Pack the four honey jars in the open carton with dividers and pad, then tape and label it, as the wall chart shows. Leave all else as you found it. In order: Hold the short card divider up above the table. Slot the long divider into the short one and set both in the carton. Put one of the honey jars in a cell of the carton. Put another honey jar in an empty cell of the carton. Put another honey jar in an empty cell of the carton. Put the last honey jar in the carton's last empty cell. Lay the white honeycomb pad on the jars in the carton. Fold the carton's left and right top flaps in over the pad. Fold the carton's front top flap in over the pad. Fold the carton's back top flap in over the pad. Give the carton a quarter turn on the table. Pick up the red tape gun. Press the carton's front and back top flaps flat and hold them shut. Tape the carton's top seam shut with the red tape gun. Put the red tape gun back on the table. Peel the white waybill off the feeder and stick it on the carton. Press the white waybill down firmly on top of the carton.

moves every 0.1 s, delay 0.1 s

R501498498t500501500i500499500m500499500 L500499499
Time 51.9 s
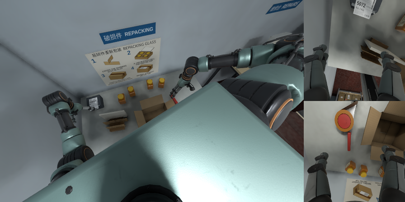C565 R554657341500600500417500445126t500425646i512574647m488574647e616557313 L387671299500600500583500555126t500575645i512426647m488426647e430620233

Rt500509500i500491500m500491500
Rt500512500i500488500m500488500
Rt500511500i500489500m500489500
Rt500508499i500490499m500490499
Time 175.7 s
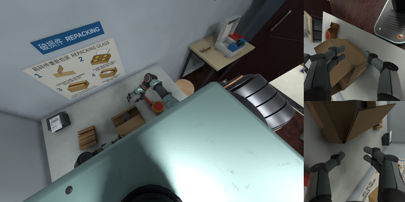C565 R465687333440571464433430475047t500467645i512531647m488531647e541627289 L456688257556571542453569445046t500532645i512469646m488469646e463623168

R500539501509486504500t500499500 L489535506508516507500i500498500
R501524500505492502500 L492523505505510505500
R502510499 L497511501
hold
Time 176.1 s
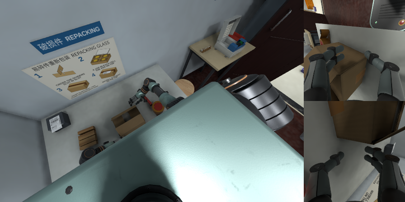C565 R465699333442571461440430461050t500466646i512533647m488532647e538624294 L453699258558572538440570460050t500534645i512467646m488467646e460626175

R501499499501500500500
hold
hold
hold
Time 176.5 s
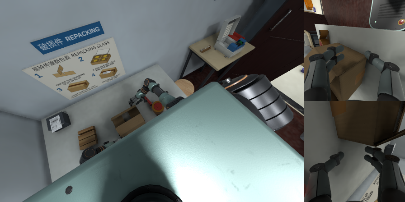C565 R465699334442572462440430460050t500466645i512533647m488532647e537624294 L453699259558572538440569460050t500534645i512467646m488467646e459626175

hold
hold
hold
R500499500
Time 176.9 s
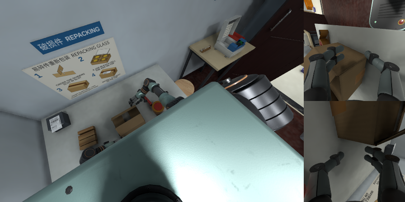C565 R465699334442572462440430460050t500466645i512533647m488532647e537624294 L453699259558572538440569460050t500534645i512467646m488467646e459626175

R500499500
hold
hold
R503499496 L498499503
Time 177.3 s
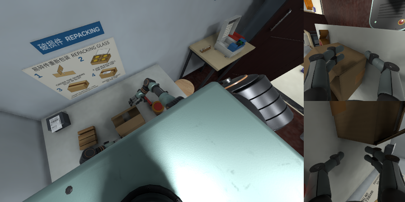C565 R465699334442572462440430460050t500466645i512533647m488532647e537624294 L453699258558572538440569460050t500534645i512467646m488467646e459626175

R505499493 L495499507
R511499491 L489499508
R516499491 L485499507
R519499493 L481499506
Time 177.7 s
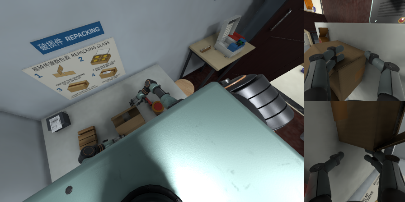C565 R469699331442572462440431460050t500466645i512533647m488532647e541626291 L449699261558572538440569460050t500534645i512467646m488466647e456627178

R521500492 L479499507
R522500491 L478499509501500500500
R521500489 L479499509
R521500487 L480498511m500502500
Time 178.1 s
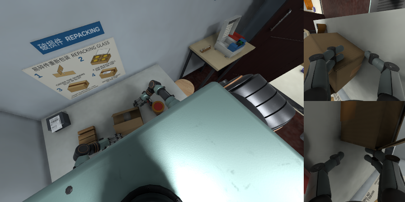C565 R477699329442572462440431461050t500466645i512534647m488532647e548628287 L441699264558572538440570461051t500534645i512467646m488466647e449628181

R520500486i500499500 L481498512
R519500485 L482499514m500502500
R517500483 L484499515
R517500482 L484499517
